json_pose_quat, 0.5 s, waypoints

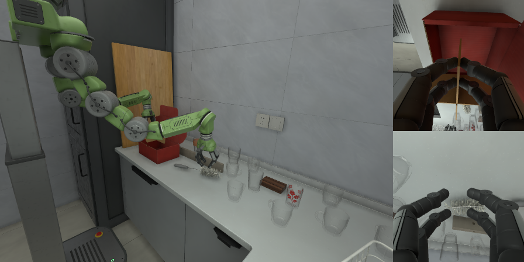R 541 -491 147, 19 7 -98, -33 94 0, 26, tips 18 -21 146, 18 21 147, -18 21 147, -18 -20 146. L 571 117 192, -4 -29 -96, 100 1 -4, 0, tips 18 8 146, 18 -6 147, -18 -7 147, -18 7 146. Base. Camera -98 -1041 554, 68 68 -27, 71 -70 4
{"right": {"position": [0.541, -0.491, 0.147], "rotation": [0.102, -0.166, 0.981, 0.019], "gripper": 0.026, "thumb": [0.018, -0.021, 0.146], "index": [0.018, 0.021, 0.147], "middle": [-0.018, 0.021, 0.147], "ring": [-0.018, -0.020, 0.146]}, "left": {"position": [0.571, 0.117, 0.192], "rotation": [0.088, 0.695, 0.705, -0.116], "gripper": 0.000, "thumb": [0.018, 0.008, 0.146], "index": [0.018, -0.006, 0.147], "middle": [-0.018, -0.007, 0.147], "ring": [-0.018, 0.007, 0.146]}, "base": [0.000, 0.000, 0.000]}

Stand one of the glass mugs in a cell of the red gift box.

{"right": {"ring": [-0.018, -0.021, 0.146]}, "left": {"position": [0.591, 0.116, 0.137], "rotation": [0.089, 0.694, 0.705, -0.114], "thumb": [0.018, -0.002, 0.141], "index": [0.018, 0.009, 0.139], "middle": [-0.018, 0.009, 0.139], "ring": [-0.018, -0.010, 0.138]}}
